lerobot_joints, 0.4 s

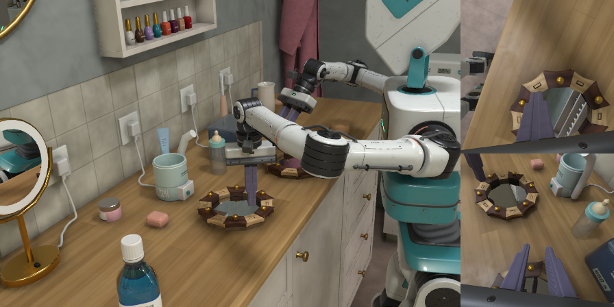R joints 89 61 -72 126 -94 67 21, 469 -130 134, 45 46 -77, 71 -70 0, 29. L joints 106 38 -97 91 -78 92 -22, 494 188 75, 0 0 -100, 96 27 0, 0. Torso joints 394. Base. Camera 276 1338 715, 21 -90 -39, -98 -21 -5
{"right_j1.pos": 89.1, "right_j2.pos": 61.2, "right_j3.pos": -71.8, "right_j4.pos": 125.7, "right_j5.pos": -94.1, "right_j6.pos": 66.9, "right_j7.pos": 21.4, "right_grip.pos": 22, "left_j1.pos": 105.7, "left_j2.pos": 37.8, "left_j3.pos": -97.4, "left_j4.pos": 91.2, "left_j5.pos": -77.5, "left_j6.pos": 92.0, "left_j7.pos": -21.5, "left_grip.pos": 0, "t1.pos": 394.4, "forward.pos": 0.0, "left.pos": 0.0, "turn_left.pos": 0.0}

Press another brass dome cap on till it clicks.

{"right_j1.pos": 89.0, "right_j2.pos": 61.2, "right_j3.pos": -71.9, "right_j4.pos": 125.8, "right_j5.pos": -94.3, "right_j6.pos": 66.7, "right_j7.pos": 21.4, "right_grip.pos": 22, "left_j1.pos": 103.2, "left_j2.pos": 37.2, "left_j3.pos": -98.1, "left_j4.pos": 81.0, "left_j5.pos": -79.7, "left_j6.pos": 91.6, "left_j7.pos": -31.2, "left_grip.pos": 0, "t1.pos": 394.9, "forward.pos": 0.0, "left.pos": 0.1, "turn_left.pos": 0.0}
